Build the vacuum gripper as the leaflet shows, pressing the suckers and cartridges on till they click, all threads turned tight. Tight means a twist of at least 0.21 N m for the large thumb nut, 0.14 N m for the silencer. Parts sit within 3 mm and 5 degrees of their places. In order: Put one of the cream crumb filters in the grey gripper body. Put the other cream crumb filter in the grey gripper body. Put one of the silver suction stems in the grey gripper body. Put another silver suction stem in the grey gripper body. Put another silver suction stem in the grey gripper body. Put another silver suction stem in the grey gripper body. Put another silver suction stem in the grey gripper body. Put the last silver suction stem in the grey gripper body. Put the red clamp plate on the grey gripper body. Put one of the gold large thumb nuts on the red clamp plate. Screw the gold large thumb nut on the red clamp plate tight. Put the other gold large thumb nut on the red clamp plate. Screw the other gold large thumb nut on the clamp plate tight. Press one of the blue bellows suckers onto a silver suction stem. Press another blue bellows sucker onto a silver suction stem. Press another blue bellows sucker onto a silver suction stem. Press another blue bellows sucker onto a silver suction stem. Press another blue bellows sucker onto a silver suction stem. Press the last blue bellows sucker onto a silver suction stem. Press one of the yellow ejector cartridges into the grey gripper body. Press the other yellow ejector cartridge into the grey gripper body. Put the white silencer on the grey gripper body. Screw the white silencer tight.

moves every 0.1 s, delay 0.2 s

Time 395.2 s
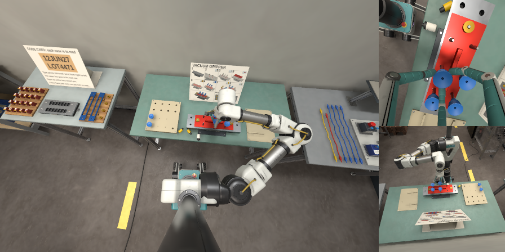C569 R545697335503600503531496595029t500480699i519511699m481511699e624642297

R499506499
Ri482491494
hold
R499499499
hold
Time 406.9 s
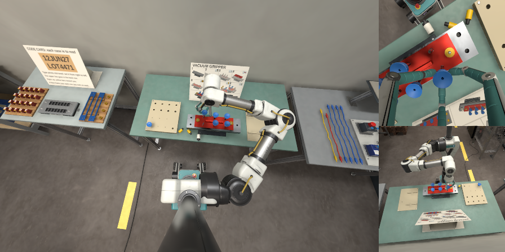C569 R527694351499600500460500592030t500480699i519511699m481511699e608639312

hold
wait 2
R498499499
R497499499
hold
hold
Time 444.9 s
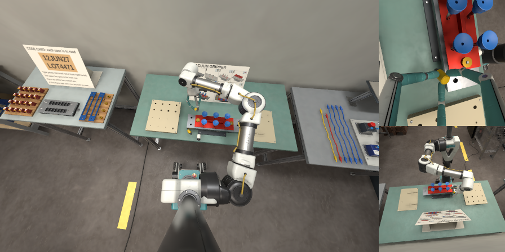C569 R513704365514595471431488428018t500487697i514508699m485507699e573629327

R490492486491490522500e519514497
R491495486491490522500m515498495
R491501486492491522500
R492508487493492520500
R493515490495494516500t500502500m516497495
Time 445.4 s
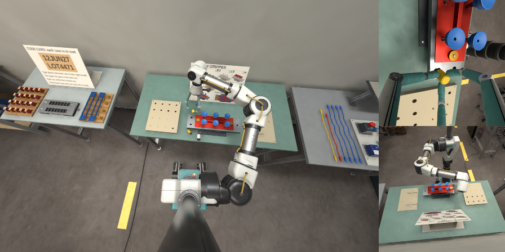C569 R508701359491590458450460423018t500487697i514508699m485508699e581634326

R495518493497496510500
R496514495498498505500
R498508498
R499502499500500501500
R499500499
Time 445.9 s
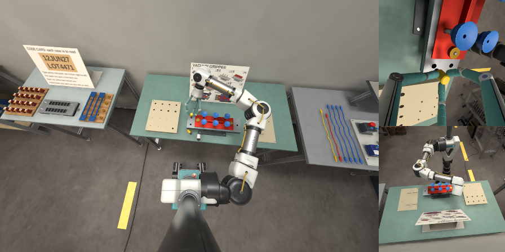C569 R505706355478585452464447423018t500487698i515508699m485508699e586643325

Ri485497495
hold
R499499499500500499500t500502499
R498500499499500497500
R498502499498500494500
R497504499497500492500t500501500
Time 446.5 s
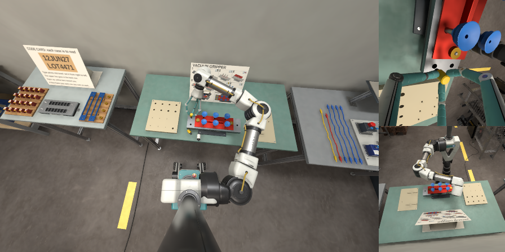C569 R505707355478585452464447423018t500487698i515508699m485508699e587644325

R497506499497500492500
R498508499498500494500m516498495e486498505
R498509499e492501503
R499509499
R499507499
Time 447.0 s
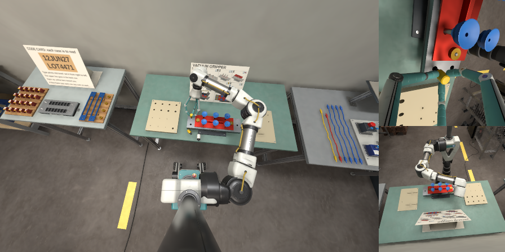C569 R505709355485585449460448425018t500487698i515508699m485508699e581644327

hold
Ri485497495
Rm515497495
hold
hold
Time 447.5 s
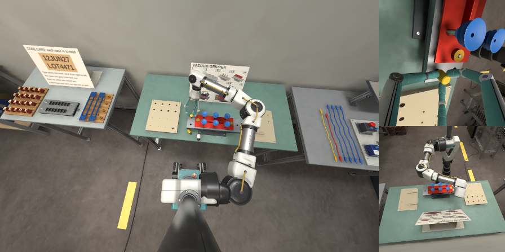C569 R505711355486585449459448425018t500487698i515509699m486509699e580644328

Ri492498498m508498498
Ri500500501m501500500
Rt500499500i501500500m499500500
Rt500498500i501501500m499501500
R499500499t500497500i501501499m498501500
Rt500496500i502501500m498501500
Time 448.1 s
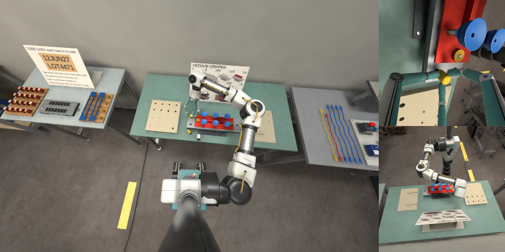C569 R505711355486585449459448425020t500488698i516510699m485509699e580644328

Ri502501500m498501500
R499499499t500495501m498501500
Rt500495501m498501500
Rt500495501i501500500
Rt500497501
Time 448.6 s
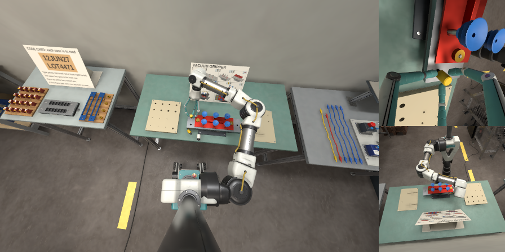C569 R505712355486585449459448425028t500482698i519511699m482511699e580644328

Rm499500500
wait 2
R499494500501500499500i501501500
R499489500503500499500
R499486498508500498500
R498486496514500496500
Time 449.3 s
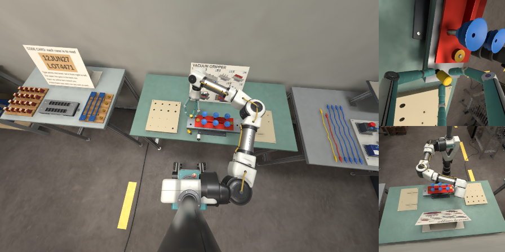C569 R505711355486585449459448425033t500477699i520512699m480512699e580644327

R498487493518500495500
R496488492521500494500t500502500i499499500m502499500e516476490
R496489492523500494500t500505500i497498500m504498500
R496489491523500494500
R497491491522500494500t500505500i497498500m504498500
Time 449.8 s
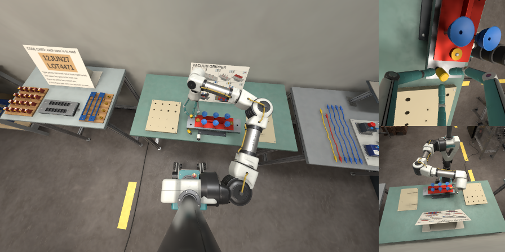C569 R505707355492594468456468416032t500478699i520512699m481511699e585638325

R497492492520500495500t500505500i497498500m504498500
R497495494516500496500i497498500m504498500
R497497495511500497500t500505500i497498500m504498500
R498498497507500498500t500505500i497498500m504498500
R499500498i497498500m504498500
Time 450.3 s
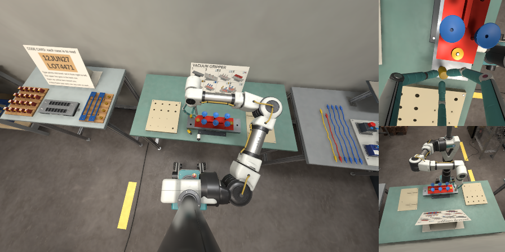C569 R504704355499600496455496411018t500486699i515509699m487508699e589629322

R499503498t500505500i497498500m504497500
R499506499t500505500i497498500m504497500
R499509499i497498500m504497500
R499511499t500504500i497498500m504498500e500505501
R499512498i497498500m504498500e501506501
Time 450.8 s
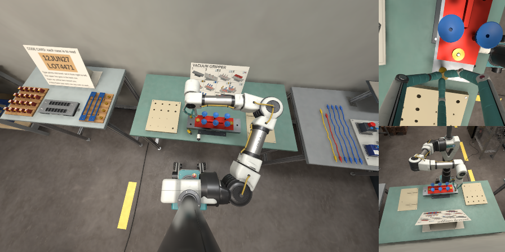C569 R504706354500600500455500411004t500494699i510506699m493504699e590629321

R500514498i497499501e501507501
R500514499i497499501e501506501
R500516498
R500516498t500502499i496499500m504499500
Ri495499500
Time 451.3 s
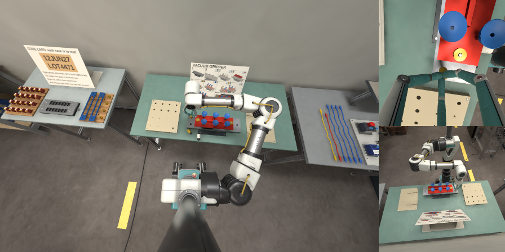C569 R504709356500600501455501411001t500495700i508503699m494502699e590630323

Rt500502499
Rt500502500i496500501
Rt500502500
hold
R499510498i495500500
R499506498t500503499i498501500m502501500
R499503498t500509497i491497497m508497497
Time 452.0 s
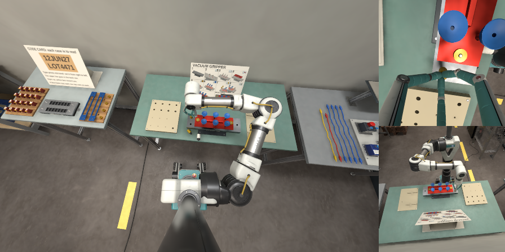C569 R504709356500600501455501411000t500493700i507502699m495502699e590630323

R499499498m509496497
R499497498t500507497i493498497m507497497
Rt500497498i502502499m498502499
Rt500487499i511507500m489507500
Rt500483500i513508501m486508500
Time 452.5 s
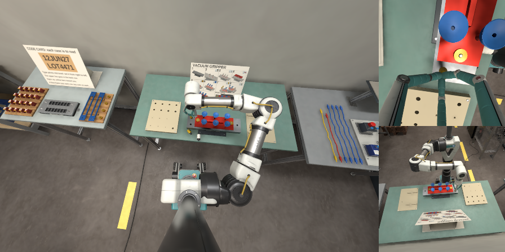C569 R504709355500600500455500411000t500495700i506503699m495503699e590630322

Rt500487501m488507501
Ri505503501
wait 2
R499502498
R499507498
R499511497
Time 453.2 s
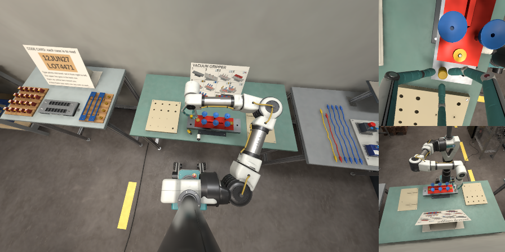C569 R504708354500600500455500411031t500478699i519511700m481511699e590630322

R498513498
R498511498
hold
R499503498
hold
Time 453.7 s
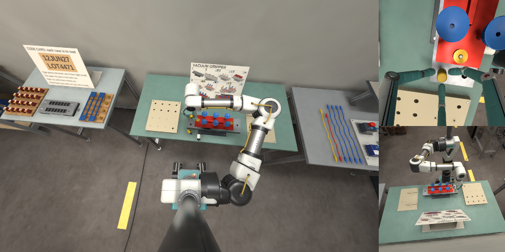C569 R504712354500600500455500411031t500478699i519511700m481511699e590632322

Rt500504500i496498500m504498500
hold
Rt500504500i495498500
Rt500504500i497498500m504498500
Rt500502499i496498499m503498499
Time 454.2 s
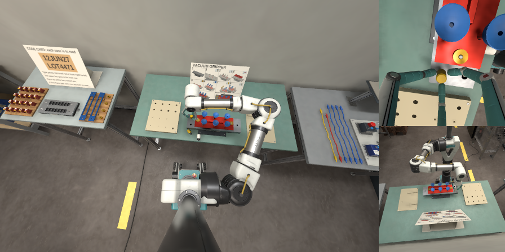C569 R504713354500600500455500411025t500481699i516509700m483510699e590632322

Rt500508497i490494496m510494496
Rt500511496i486491494m513492495
hold
R499497499t500511497i487492495
R499495499i486492495m512493496
R499494499m513492495
Rt500512496i485491494m514491494
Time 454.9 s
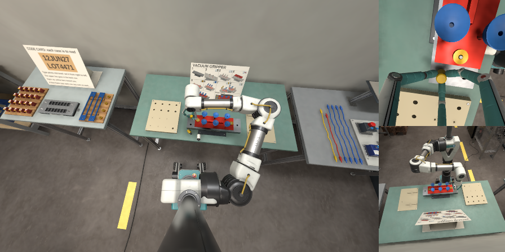C569 R504713353500600500455500411017t500484698i512507699m488507698e590632322

Rt500514495i483490492m516490493
Rt500515495i481489492m518489492
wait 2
Rt500507498i491494497m509494497
Rt500499500i501500500m500500501
Rm499500500
Rt500498500i501501500m499501500
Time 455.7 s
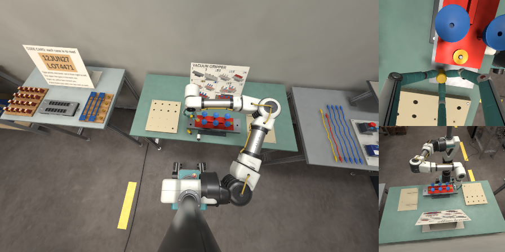C569 R504713353500600500455500411017t500484699i512508699m487508699e590632322

R499499499t500498500i501501499m498501499
Rt500497500i502501500
Ri502502500m497501500
Ri503502500m497501500
Rt500499500i503502500m497501500
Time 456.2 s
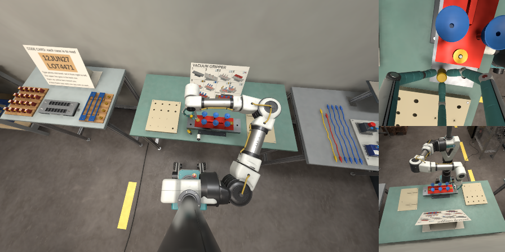C569 R504712354500600500455500411024t500480699i515509699m485509699e590632322

Rt500499500i503501500m498501500
R499495499t500498500
R499488499
R498481497500501500500t500499501m499501501
R497479495500503499500
R495483490500507497500t500499500i501501500m498501500e493485499
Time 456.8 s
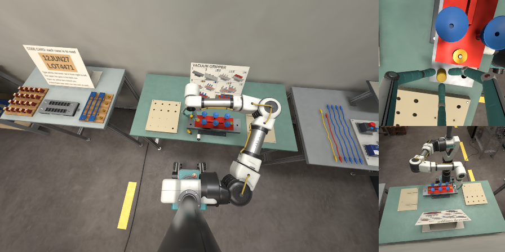C569 R504711354500600500455500411031t500478699i519511699m482510699e590631322

R493490484500513495500t500499500
R491497478501517493500
R489502475502521493500
R488505473502522492500
R488506474503523492500
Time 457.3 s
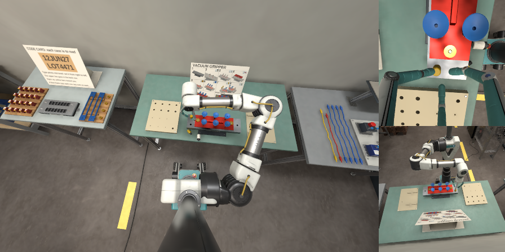C569 R503705350504600500445502417034t500476700i520512699m480512699e587626322

R489508474503523492500
R489509475504523492500
R489509476504523492500
R489510476505522492500e470489504
R489511477505522492500
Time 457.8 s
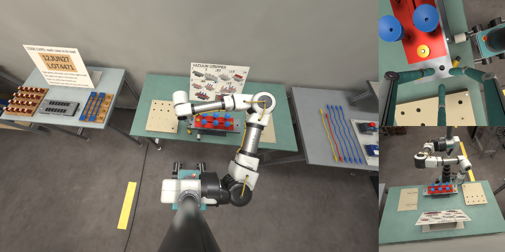C569 R499708339515599501423513438034t500476700i520512699m479512699e577622324

R489512478506522492500
R490512480506523492500
R490513482507522492500
R491514484508522493500
R492515486508522493500
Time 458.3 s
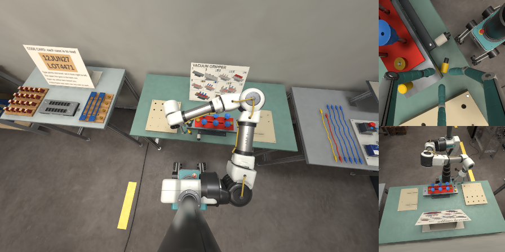C569 R496713331527596502410526466034t500476700i520512699m479512699e565618326

R493516492508521493500
R495517500508520493500
R497517507507516494500
R500514514505511496500
R502509514
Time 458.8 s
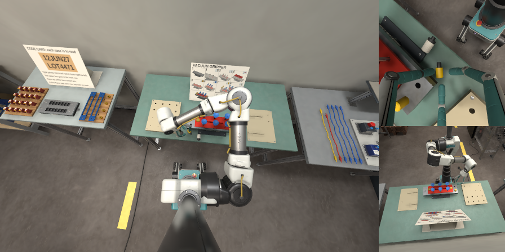C569 R494719327537593502407537498034t500476700i520512699m479512699e552618327

R502504510
hold
hold
hold
hold
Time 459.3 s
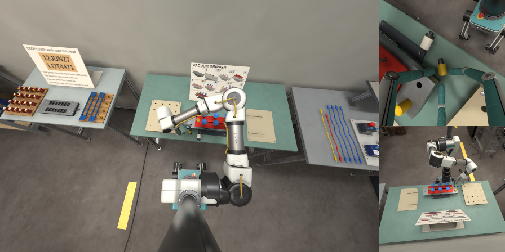C569 R495723331541591502409541508034t500476700i520512699m479512699e550620328

R501506499e499500500
R504512500e501503501
R508520500e504509503
R510524500
R510523500
R508518500
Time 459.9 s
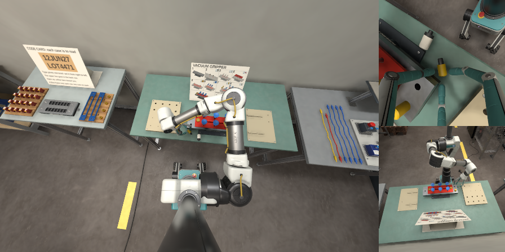C569 R497726332541591503409540508034t500476700i520512699m479512699e550621328

R504511499
R502505499
hold
Rt500503500i498499501m502499501
Rt500505500i497498501m507496501
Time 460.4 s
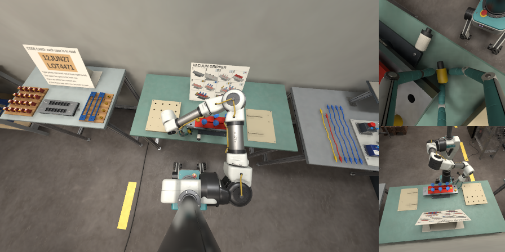C569 R500733332541591503409540508034t500476700i520511699m479512699e552625329

Rt500505500i496498500m504498500
Rt500505500i495498500m505497500
Rt500501499i498499499m503499499
Rt500505498i493496498m508495498
Rt500509496i488493495m513493495
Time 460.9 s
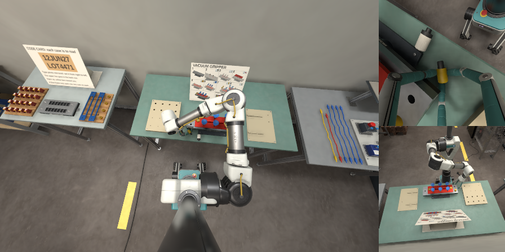C569 R500734332541591503409540508024t500482700i516509700m484509700e552625329

Rt500511497i486492495m514492495
Rm512494495
Ri487491495
Rt500505499i491493497m507497498
hold
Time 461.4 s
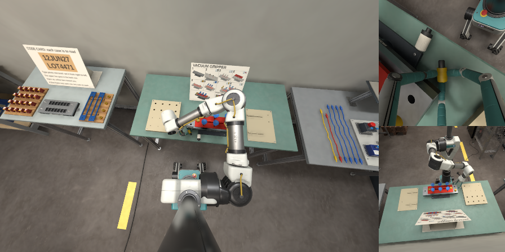C569 R500734332541591503409540508019t500484698i515509699m488507699e552625329

hold
R498497496
R498496492
R497495487
R496496484
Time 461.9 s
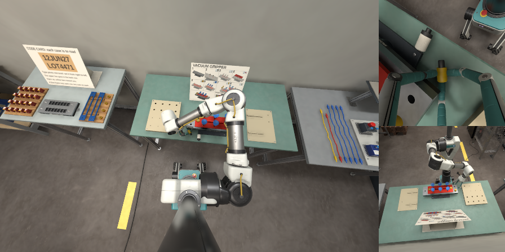C569 R500733331541591503409540508019t500483699i515508699m487507699e552625329

R495496483t500507498i490493496m508496497
R495495484i490492496
R496491486m509496497
R498485487500499500500
R501477489500496500500i489492496
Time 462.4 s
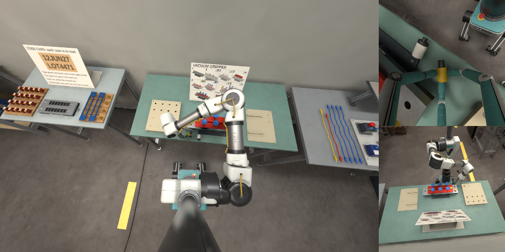C569 R498732326541591503409540508019t500483699i515508699m487507699e551624329

R505470492499493501500t500508498
R510460501499488502500m509496497e526475490
R515451513499484503500i488491495e537473487
R519445526499480503500m510495496e542473484
R521443534499478502500e546477483
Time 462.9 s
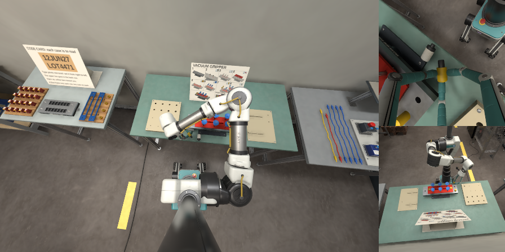C569 R500721324539592506408539500019t500484699i515508699m488507699e554618327

R522445541499477502500t500509497i487491495e547483483
R523447545500476501500e544487483
R524452548500476501500e542492484
R525457551501475500500e540496485
R525464554501475500500
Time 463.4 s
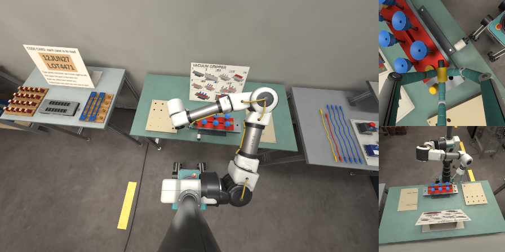C569 R508700340532594516411535471019t500484699i515508699m488507699e572609320

R526473555502474499500i486490494
R526486556502475498500
R525500556503475498500e528520497
R523518552503477498500e524524500
R520535547503480498500
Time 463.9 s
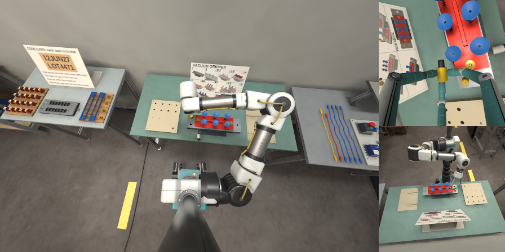C569 R518689363524593526426535442019t500484699i515508699m488507699e586610316

R516551537503484498500
R512561528503488498500
R508567519503491498500e507539510
R505568512502494499500
R502563506
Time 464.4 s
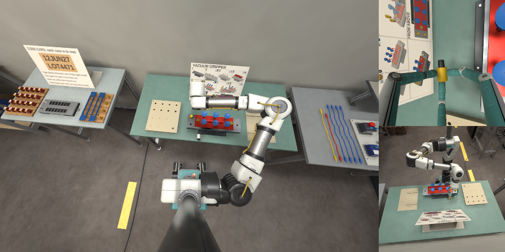C569 R525706380519592534443539427019t500484699i515508699m488507699e593622317

R501554503501498500500
R500541500t501509497m509495497
R499530499e500515503
R499521499
R499515499
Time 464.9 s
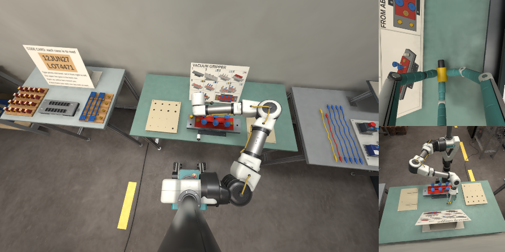C569 R526728383518591536447540425019t500484699i515508699m488507699e594635321

R499509499
R499504499
hold
hold
hold
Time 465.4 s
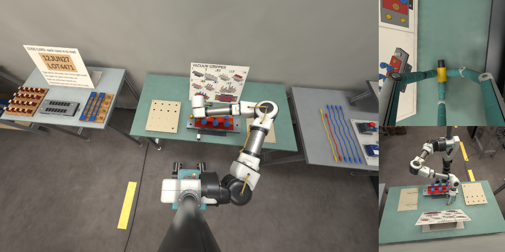C569 R526734383518591536447540425019t500484699i515508699m488507699e593638322

Rt500505499i493495498m504498499
Rt500501500i500500501m500500501
Rt500499500i501500500m499500500
Rt500498500i501500500m499501500
Rt500498500i501500499m498501499
Rt500497500i502501500
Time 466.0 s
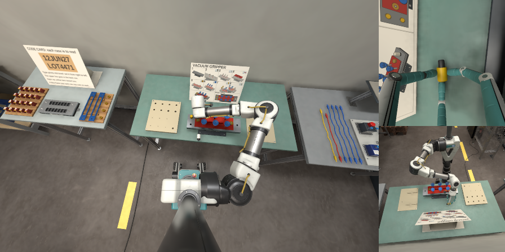C569 R526734383518591536447540425022t500482699i517509700m487508699e593638322

Rt500493500i506504500m492505500
hold
hold
Rm497501500
R499496498i502502500
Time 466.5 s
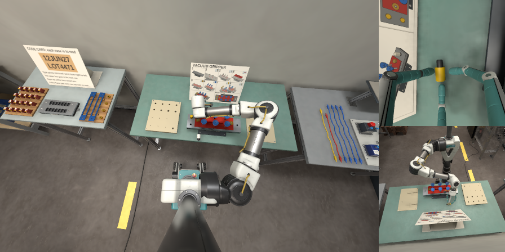C569 R526734383518591536447540425036t500475699i521512699m479512699e593638322

R498490497
R498482496i502502500
R497475495i500500501
R497473495i499500500
R496475495
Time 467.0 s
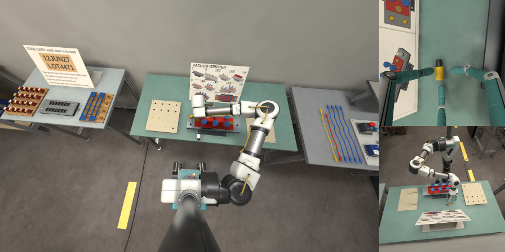C569 R526731382518591536447540425040t500474699i524514699m477513699e593637321

R497481495
hold
hold
hold
hold
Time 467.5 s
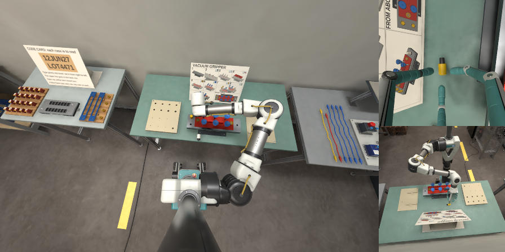C569 R525723381518591537447540425039t500474699i523513699m477513699e594633320

R498495500500502499500t500499500
R496492500500505498500t500504499i494496498m506497498
R493491501499509497500t500501500i499499500m501500500
R490492501499514495500t500505499i493496498m507496498
R489495503499517493500t500498501i503502501m498502501
R487497503500520492500e457497516
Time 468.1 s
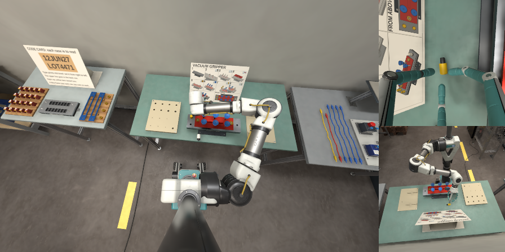C569 R525721381522591535443541429033t500476699i520511699m480511698e591632321

R487499503501521491500e452498516
R487501503502522490500m498501501
R487502503503522490500
R488503503503521490500
R488505503504520489500
